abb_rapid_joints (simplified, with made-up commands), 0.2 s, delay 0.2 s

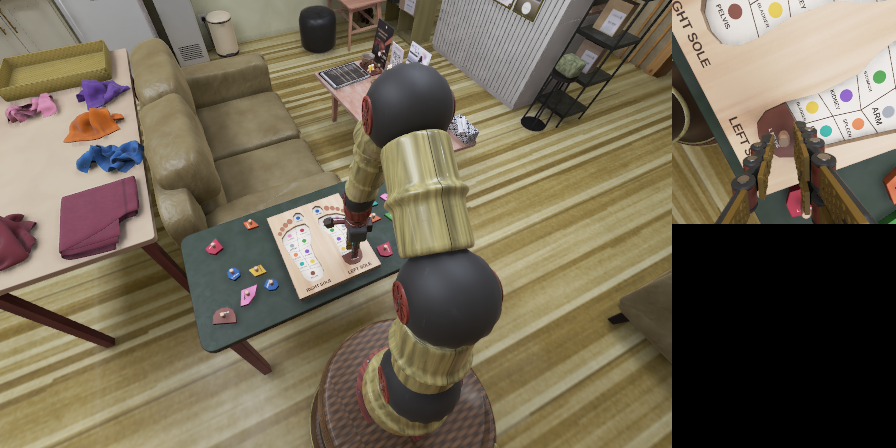R joints 20 15 40 107 0 18 95, 445 -151 74, 0 -1 -100, 91 -42 0, 21. Torso joints 287. Base. Camera 39 153 967, 49 -28 -83, -50 -87 0
MoveAbsJ [20.0,14.5,39.8,106.8,-0.5,18.4,95.5], v10, fine, tool0;
g_MoveTo 21.2;
Set_torso [286.8];
Set_base [0.0,0.0,0.0];

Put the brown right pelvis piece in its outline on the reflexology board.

MoveAbsJ [13.7,12.0,39.4,108.8,-0.2,19.9,101.6], v200, fine, tool0;
g_MoveTo 28.2;
Set_base [0.0,0.1,0.0];
